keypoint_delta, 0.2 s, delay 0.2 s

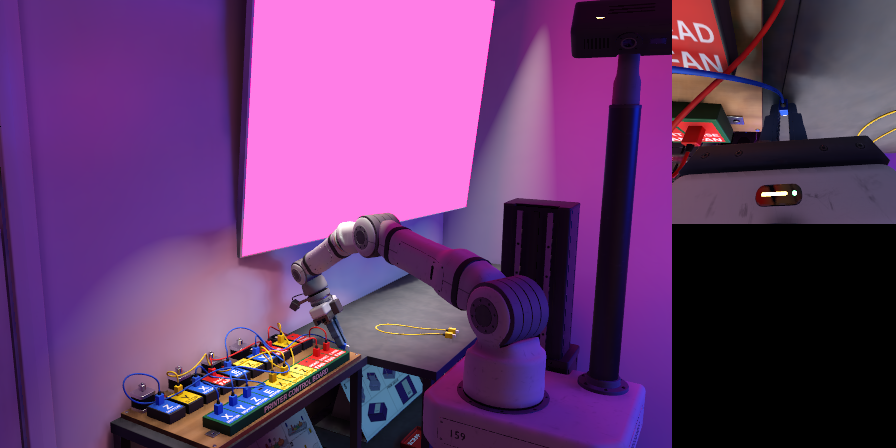R 13 629 1649, 43 89 -14, 33 -1 95, 11. Base. Camera 654, 0 18 98, 100 0 0

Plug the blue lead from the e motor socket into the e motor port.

R509481486495504517488504497 B500500500
